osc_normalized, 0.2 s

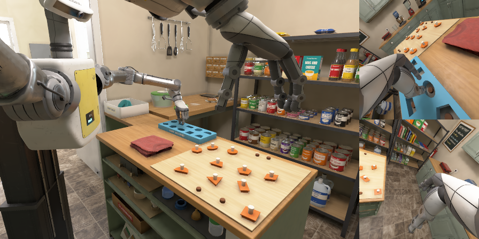R 532 -415 436, 0 0 -100, 100 0 0, 104, tips 9 -10 133, 25 112 135, 7 113 135, -11 113 131. L 518 594 90, 2 -4 -100, -46 89 -5, 11, tips 15 -31 134, 16 -69 136, 7 -47 79, -11 -44 70. Base. Camera 363 -772 515, 10 95 -28, 99 -10 0

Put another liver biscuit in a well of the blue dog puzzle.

[0.000, 0.000, 0.000, 0.000, 0.000, 0.000, -1.00, 0.000, 0.000, 0.000, 0.000, 0.000, 0.000, 0.000, 0.000, 0.000, 0.000, 0.000, 0.000, 0.000, 0.001, 0.005, 0.000, 0.000, 0.000, 0.79, 0.000, 0.000, 0.000, 0.000, 0.000, 0.000, 0.000, 0.000, 0.000, 0.000, 0.000, 0.000, 0.000, 0.000, 0.000]
